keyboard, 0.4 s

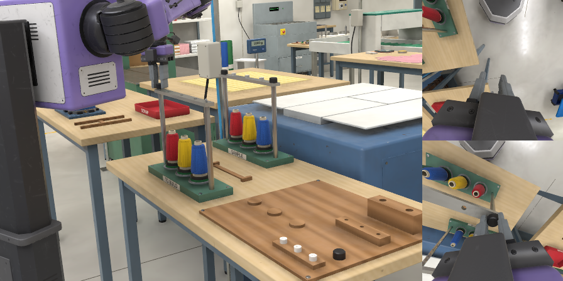R -179 253 1748, 0 100 0, -88 0 47, 25. L -474 173 1760, 0 100 0, -99 0 -14, 32. Base. Camera 534, -1 25 97, 100 6 0

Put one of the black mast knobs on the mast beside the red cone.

R> f2 e12 x25
